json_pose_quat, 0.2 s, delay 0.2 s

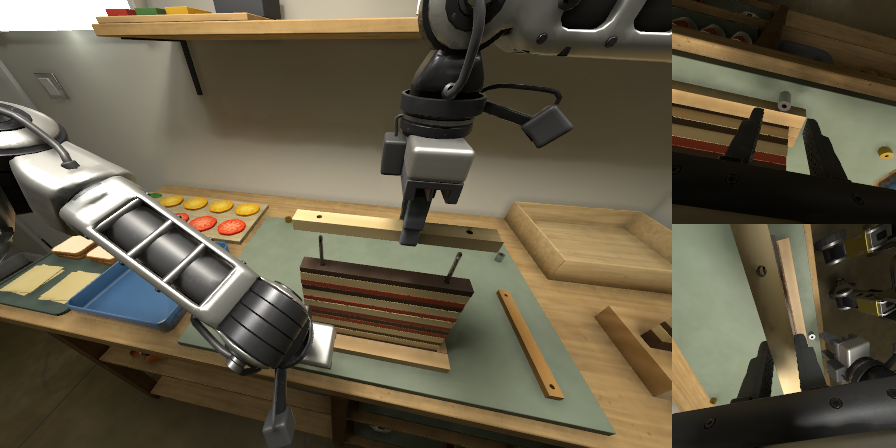R 351 -93 322, 0 0 -100, -98 17 0, 23. L 296 54 104, 29 -6 -96, 18 98 0, 43. Base. Head 0 38. Camera 126 0 502, 79 0 -61, 0 -100 0
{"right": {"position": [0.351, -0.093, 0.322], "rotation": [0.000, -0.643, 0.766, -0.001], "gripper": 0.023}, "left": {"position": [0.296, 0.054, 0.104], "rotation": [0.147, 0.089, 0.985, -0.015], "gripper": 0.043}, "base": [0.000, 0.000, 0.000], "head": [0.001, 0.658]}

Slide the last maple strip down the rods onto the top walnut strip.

{"right": {"position": [0.351, -0.093, 0.318], "rotation": [0.001, -0.642, 0.767, 0.000], "gripper": 0.000}, "left": {"position": [0.296, 0.053, 0.104]}}
